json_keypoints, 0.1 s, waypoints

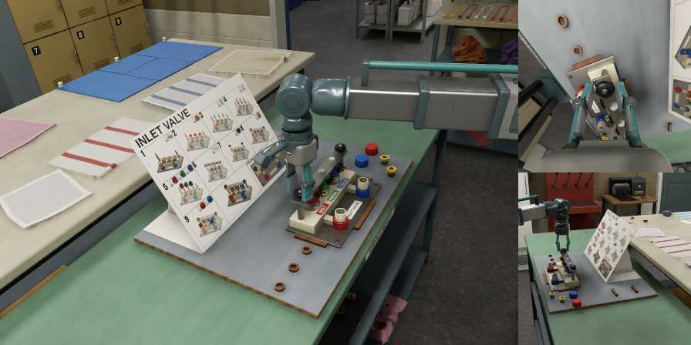R 681 227 129, 0 0 -100, 94 -33 0, 35. Camera 288 939 709, 48 -69 -54, -85 -52 -9
{"arm": {"points": [681.0, 226.5, 249.4, 654.8, 235.8, 129.4, 707.1, 217.6, 129.4]}}

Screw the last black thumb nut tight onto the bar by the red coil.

{"arm": {"points": [681.2, 226.6, 250.4, 657.7, 211.3, 130.5, 704.3, 242.2, 130.4]}}
